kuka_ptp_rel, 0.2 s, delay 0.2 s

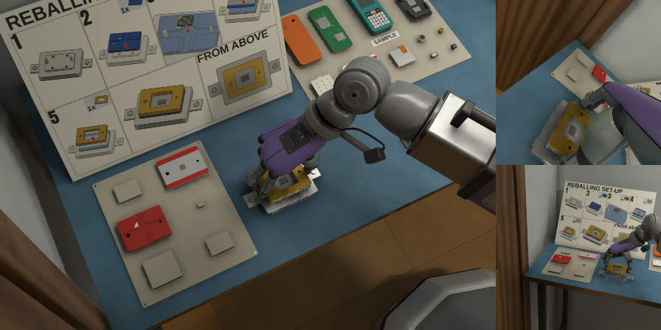R joints -17 93 68 31 -74 -62, 592 266 37, 1 -2 -100, 26 96 -1, 71, tips 15 2 122, 23 89 123, 6 89 123, -8 29 64, -17 31 57. Torso joints 530. Base. Camera 360 587 931, 29 -30 -91, -65 -76 4

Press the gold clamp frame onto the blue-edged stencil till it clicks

PTP_REL {A1 0.03, A2 -0.35, A3 -0.2, A4 0.06, A5 0.28, A6 -0.21}
GRIP(56.2)
SET_middle({middle_x 0.1, middle_y -1.1, middle_z -0.4})
